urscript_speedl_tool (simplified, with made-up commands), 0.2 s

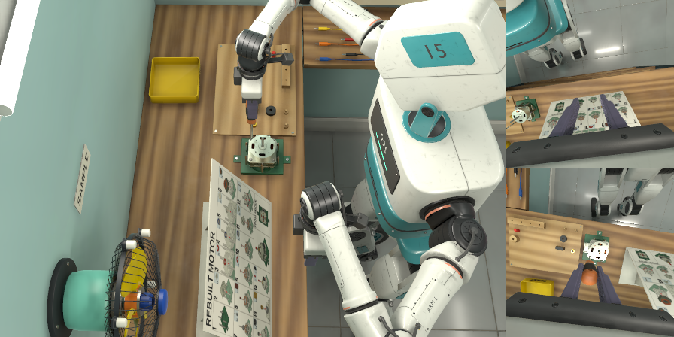R -6 1357 888, 0 100 0, -2 0 -100, 31. L 121 1294 473, 0 100 0, -2 0 -100, 51. Base. Camera 1578, 0 89 46, 100 1 0

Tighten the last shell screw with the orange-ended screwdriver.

right: speedl(in_tool([-0.007, 0.009, 0.002, -0.02, 0.00, 1.94]), a=5)
right: rq_move(211)
left: speedl(in_tool([0.000, 0.000, 0.000, 0.00, 0.00, 0.00]), a=5)
left: rq_move(154)
set_base([0.000, 0.000, 0.00])
